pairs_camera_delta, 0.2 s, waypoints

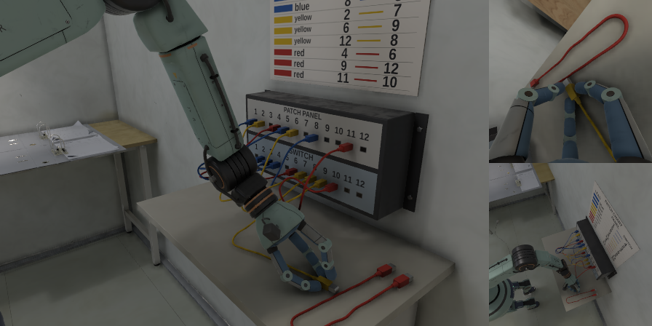R 133 197 617, 63 76 -17, -54 58 61, 20, tips 0 -19 147, 16 7 146, -16 8 146. Base. Camera 414, -3 -94 -34

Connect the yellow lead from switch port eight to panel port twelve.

position x=+1 y=+1 z=+0 rotation rx=+0.0 ry=-0.1 rz=+0.0 grip=-6 thumb thumb_x=+0 thumb_y=+5 thumb_z=+0 index index_x=-4 index_y=+0 index_z=+1 middle middle_x=+3 middle_y=+0 middle_z=+1 | base forward=+0 left=+0 turn_left=+0.0
